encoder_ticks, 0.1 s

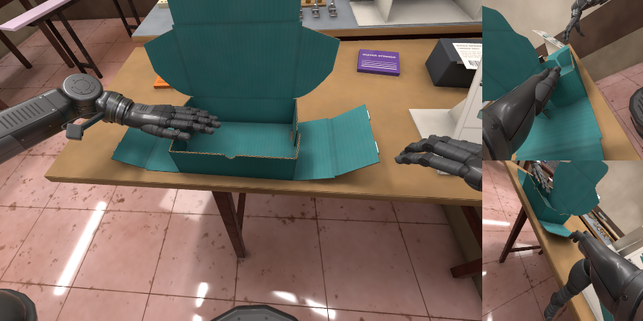R joints 97 77 -82 130 95 -41 -6, 440 -177 846, 14 21 -97, 53 81 25, 96, tips 15 -36 107, 21 130 107, 4 130 108, -13 131 104, -31 125 84. L joints 61 81 -57 97 145 -63 -73, 446 311 792, -3 -44 -90, -35 85 -40, 28, tips 51 -106 74, 27 -144 97, 4 -154 102, -18 -145 98, -40 -123 85. Torso joints 139. Base. Head 21 41. Camera 185 30 1202, 53 27 -80, 35 -93 -8
3155,2923,1118,3523,3129,1579,1976,96,15,-36,107,21,130,107,4,130,108,-13,131,104,-31,125,84,2746,2971,1402,3149,3701,1330,1220,28,51,-106,74,27,-144,97,4,-154,102,-18,-145,98,-40,-123,85,139,0,0,2048,2288,2515

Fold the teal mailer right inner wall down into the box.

3084,2970,1092,3528,3121,1686,1904,96,15,-36,106,21,130,106,4,130,108,-13,130,105,-31,124,84,2746,2967,1400,3145,3697,1328,1224,29,54,-104,75,27,-143,97,4,-153,102,-18,-145,98,-40,-122,86,138,0,0,2048,2286,2515
